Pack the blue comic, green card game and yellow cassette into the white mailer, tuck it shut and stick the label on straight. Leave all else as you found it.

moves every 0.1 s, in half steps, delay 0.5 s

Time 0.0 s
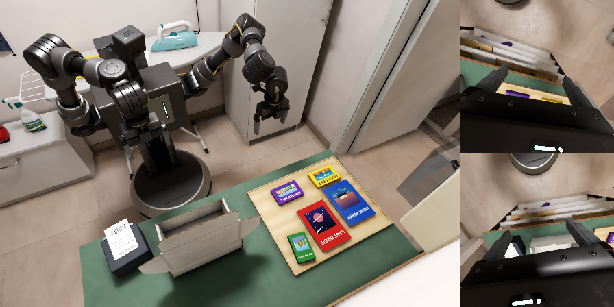C552 R429665384500600500588500547110e364603423 L533684426500600500588500547110e512620485

hold
R500498500 L500498500
R500492500e500492500 L500492500e500492500
R500484500e500484500 L500484500e500484500
R498478500e500476500 L498476500e502476500
R498472500e500470500 L498470500e502472500
R500464500e500464500 L500464500e502464500
R500456500e500458500 L500458500e500458500
R500448500e500456502 L500450500e496452500
R500444500e502454504 L500444500e492450497
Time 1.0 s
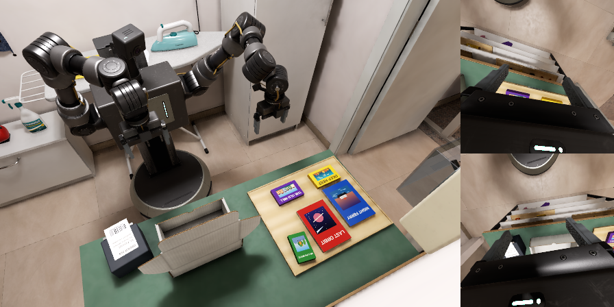C552 R429663384500600500588500547110e364601423 L533683426500600500588500547110e512618485

R498446500e502454504 L500446500e494452498
R498456502e500456500 L500454500e500456500
R500456500e500456500 L500456500e500456500
R502456500e500456500 L500456500e500454500
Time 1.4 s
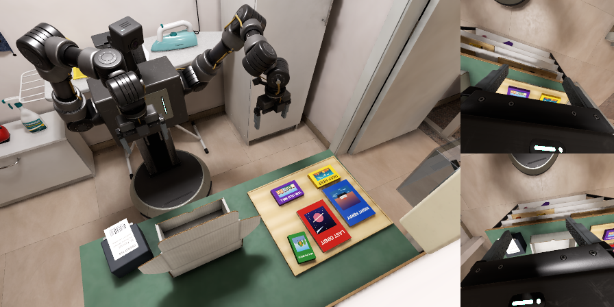C552 R429656384500600500588500547110e364594423 L533676426500600500588500547110e512611485

R500454500e500454500 L500454500e500454500
R498454502e500454500 L498454502e500454500
R498456500e500456498 L498456500e502456500
R500456500e500456500 L500456500e500456500
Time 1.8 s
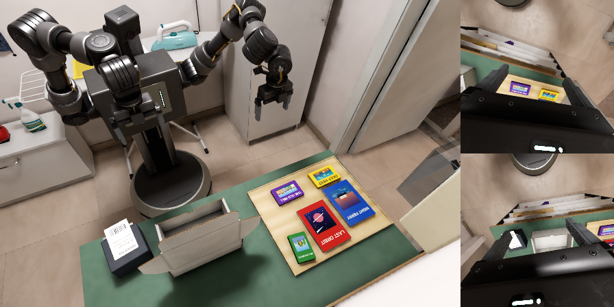C552 R429645384500600500588500547110e365585424 L533665426500600500588500547110e511601485

R500458500e500456500 L500456500e500456500
R500458500e500456500 L500458500e500458500
R500454500e500456500 L500454500e500456500
R500456500e500456500 L500456500e500456500
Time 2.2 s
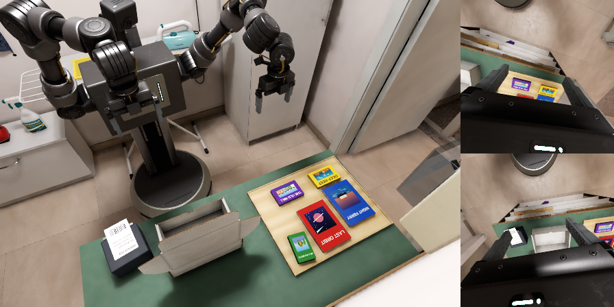C552 R429635384500600500588500547110e365573424 L533655426500600500588500547110e511590485

R500456500e500456500 L500456500e500456500
R500460500e500456498 L500460500e502458502
R500454500e500456500 L500456500e500456500
R498456500e500456500 L500456500e500456500
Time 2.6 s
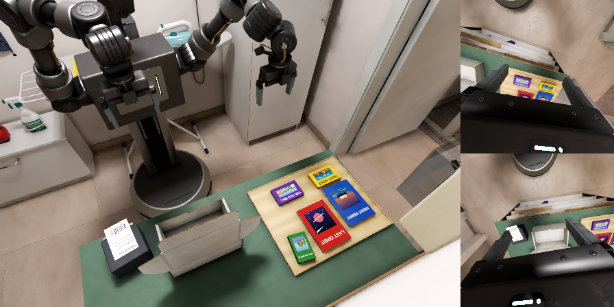C552 R429627384500600500588500547110e365567424 L533647426500600500588500547110e511583485

R498456500e498456500 L498456500e500456500
R500456500e500456500 L498454500e500456500
R500456500e500456500 L500456500e502456500
R500456500e500454500 L500456500e500456500
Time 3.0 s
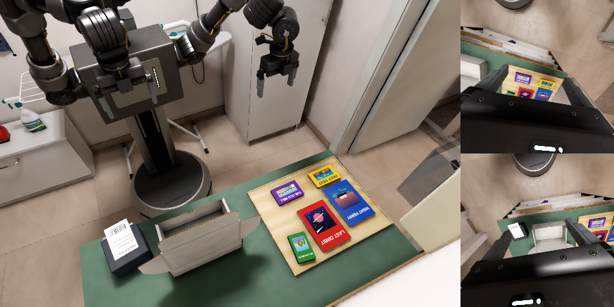C552 R429618384500600500588500547110e365558424 L533638426500600500588500547110e511574485

R500456500e500456500 L500456500e500456500
R500454500e500456500 L500454500e498456500
R500454502e500456500 L500454500e500456500
R498456502e500456500 L498456500e500456502
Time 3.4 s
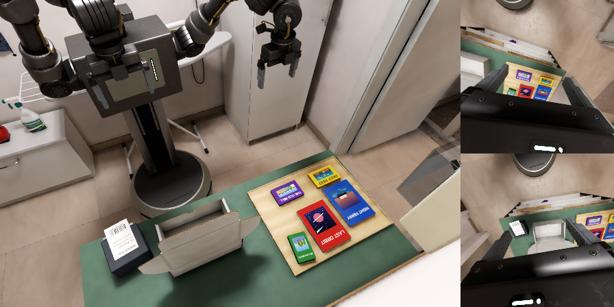C552 R429609384500600500588500547110e365549424 L533629426500600500588500547110e511565485

R498458500e500456500 L498458502e502458502
R500458500e500456500 L500456502e500456500
R500456500e500456500 L500456500e500456500
R500454500e500456500 L500454500e500456500
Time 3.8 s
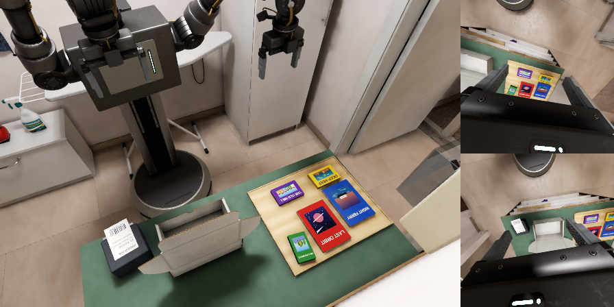C552 R429599384500600500588500547110e365537424 L533619426500600500588500547110e511553484

R500456500e500456500 L500456500e500456500
R500456500e500456500 L500456500e500456500
R498458500e500456498 L500458500e500456500
R498462500e498456496 L500462500e504458502
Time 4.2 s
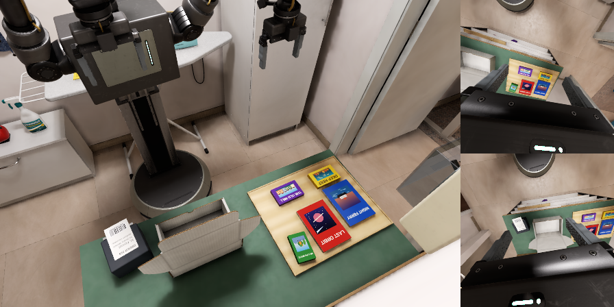C552 R429591384500600500588500547110e365531424 L533611426500600500588500547110e511547485

R500468500e498456494 L500468500e510462505
R500478500e498468496 L498476500e508472503
R500486500e498482498 L500484500e502484500
R500492500
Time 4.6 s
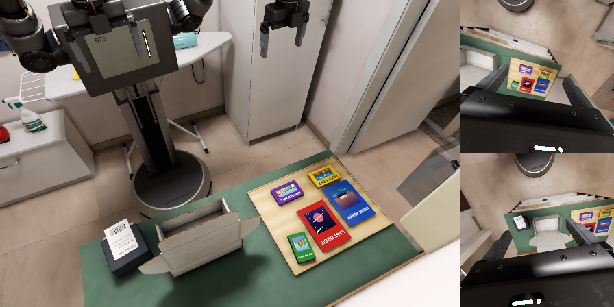C552 R429582384500600500588500547110e365522424 L533602426500600500588500547110e511538485

hold
hold
hold
R488520493501536492490 L484532493500538498500e506502506
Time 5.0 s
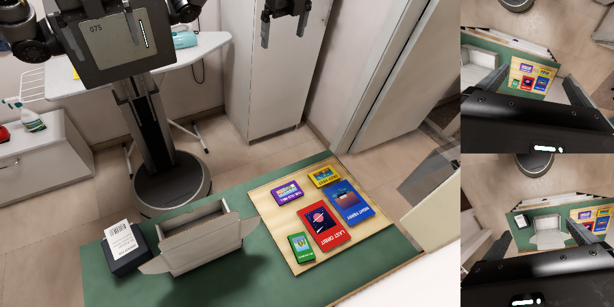C552 R429576384500600500588500547110e364513423 L533595426500600500588500547110e512530485

R479542485501570484480 L471566484500576498500e516510505
R473554480505588478500e419516400 L461584479502594498500
R472554476508590476477e416534380 L459584477502596498496e533532488
R470552474509590479500e419544388 L463582477502596498500e533538482
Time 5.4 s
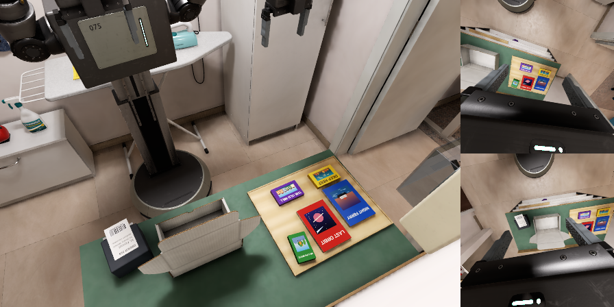C552 R429575384500600500588500547110e364513423 L533595426500600500588500547110e512530485

R473552478511590479490e424544409 L465584478502596498495e536544474
R477552484515588479500e427544425 L467584482502596498500e528542468
R477552486520588477490e428546433 L467584486502596498500e529548464
R473550482524586476500 L465582484504596498500e523544461
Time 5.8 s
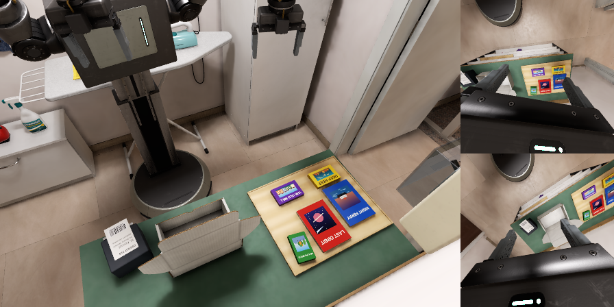C552 R425584381513599499599487494080e350516405 L526610422502600501599498490110e516533485

R471550480526586476490 L463582481504594498500e521550455
R471552478530584476500 L463582477506596498497e515550451
R473554480532582476493 L463584479506596500500e516558449
R475552482536582474500 L465582480506594500500e508552448
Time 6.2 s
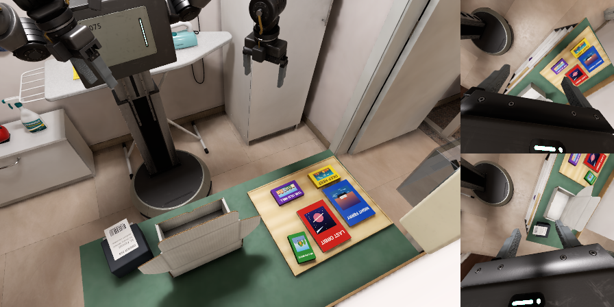C552 R420594377525597497578478442063e339523391 L520625418504600501576498436105e521540480

R475550482538580475500 L465582482506594500500e500548446
R473550482542578475500 L465582482506596498500e500554446
R473550480544578473500 L463584481506596498500
R473550480546576473500 L465584480506596498500
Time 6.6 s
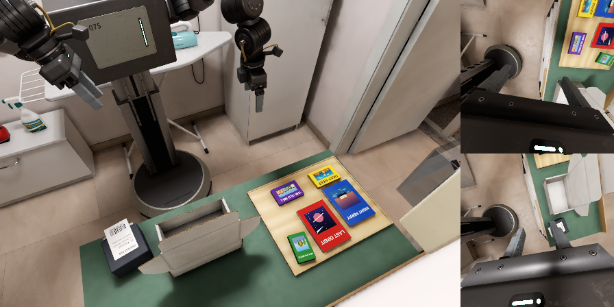C552 R414605372540592495527483405044e325533380 L513642414506600502519501402102e525550471

R473550480550574473500 L465584480508596499500e486556445
R473550480552570473500 L465584482508596501500e486564447
R473550482554568472500 L467578484508588501500
R473550482556568472500e436578500 L481550491504558500500
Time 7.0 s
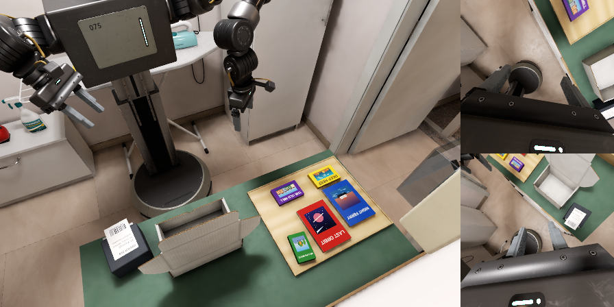C552 R409615369553585494471511405043e312546372 L506659411507600502453505412102e526561459

R473548482556562474500e441570506 L490518497502524500500
R483530491535538482500 L498498500
R494510498
hold
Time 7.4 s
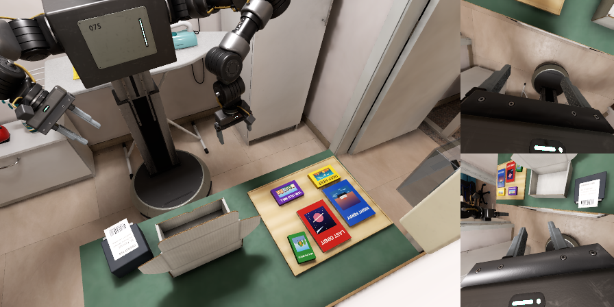C552 R403627364566575492434553447043e296565368 L498679406509600502406510467102e522575445

R504498500500500502500
hold
R498500500500500500500
hold
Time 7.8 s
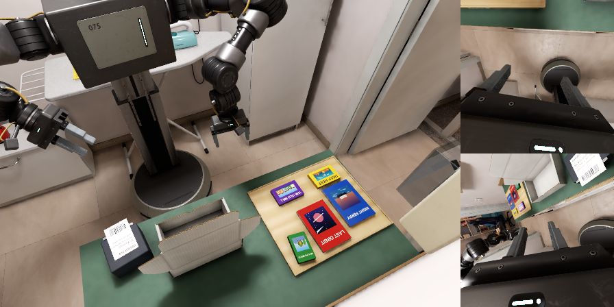C552 R399634362573568490431571484043e288575369 L496681405510600502403510478102e521577443

hold
hold
hold
L500500500
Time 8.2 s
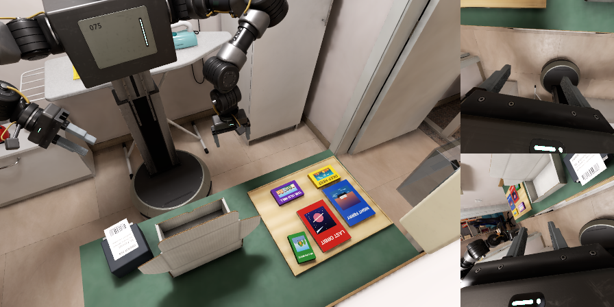C552 R400634362572569490431571484043e288575369 L497681406509600502403510478102e521577444

B500500506
B500500517
B500500530
R506498502 L504500504 B500500541
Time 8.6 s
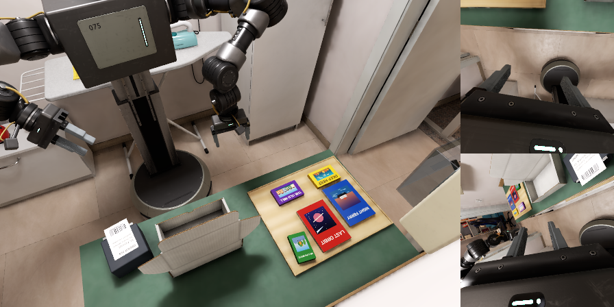C552 R400634362572568490431571484043e288575369 L497681406509600502403510477102e521577444

R508498503 B500500551
B500500560
L502500502 B500500567
R500500500 B500500573
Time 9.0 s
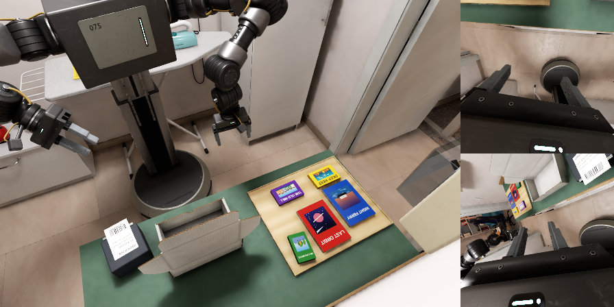C552 R405634362573568493432571481043e293575365 L500681410510599503404510473102e523577449

B500500577
B500500579
B500500579
B500500578
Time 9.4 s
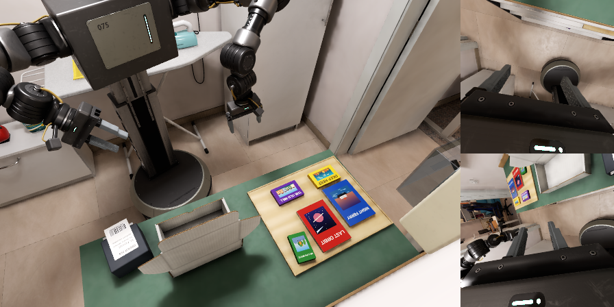C552 R427634367573568506436571470043e317575350 L512681431509600504410510457102e528577473

B500500575
R498498502 B500500568
B500500562
B500500552
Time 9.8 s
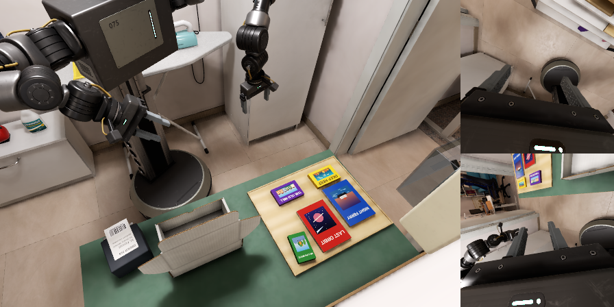C552 R455634379569568523445571456043e351575338 L523681461507600506422510438102e528577506

R498500498 B500500543
B500500532
L498498498 B500500520
L498498496
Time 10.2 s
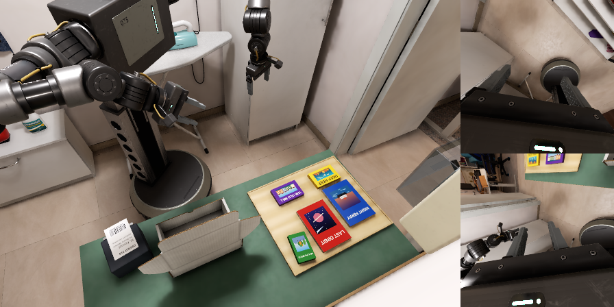C552 R474634394564568535454571446043e377575334 L526681487506600507435510424102e524577529

R496500496 B506500494
B517500480
R502502496 B530499466
R508504495 L509504493 B542498454
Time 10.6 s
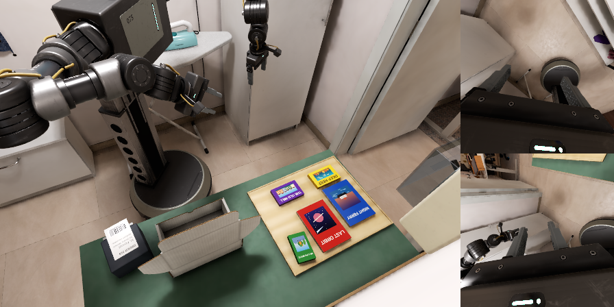C552 R485634405559568542461571441043e397575333 L525681503505600508445510417102e518577546

B551498445
R505504492 L505504492 B558497437
B563496430
B566496427
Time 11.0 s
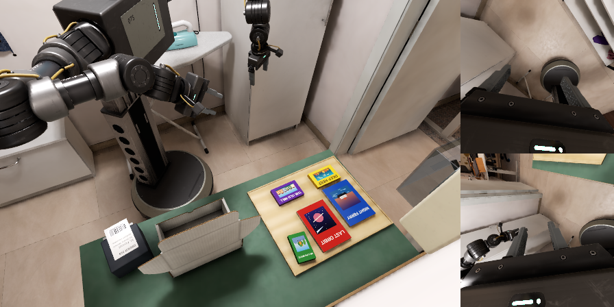C552 R485633401561568540459571442043e399575332 L529680498506600508442510419102e521577544

L498498496 B565496430
B562496432
B556496438
B550497446
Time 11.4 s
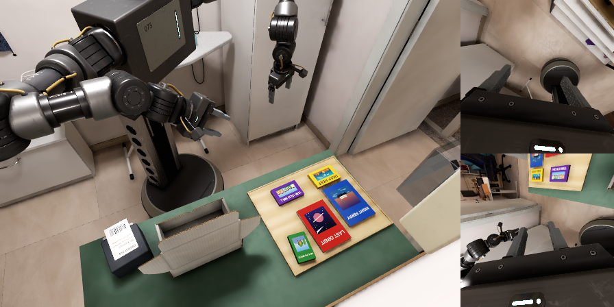C552 R490634372567569528448571452043e389575322 L552681458507600506427509432102e554577503

L496496506 B540498458
B529499470
B516499483
R501496510 L499498508
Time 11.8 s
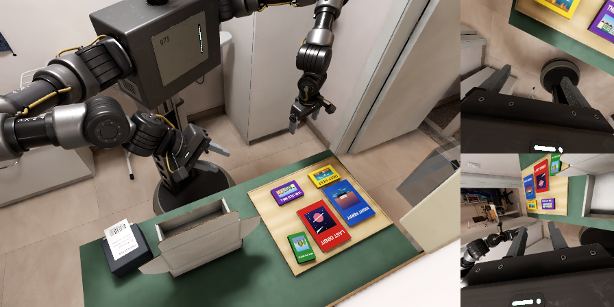C552 R489634346571569515440571462043e382575316 L566681419508600506416510446102e573577469

hold
hold
hold
R500502494
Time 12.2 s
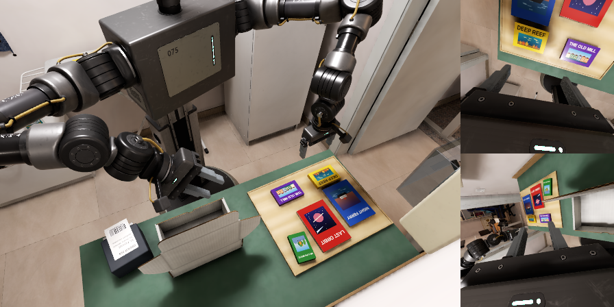C552 R486634328573568507436571469043e375575312 L571681393509600505411510456102e585577438

hold
hold
L500498504
hold
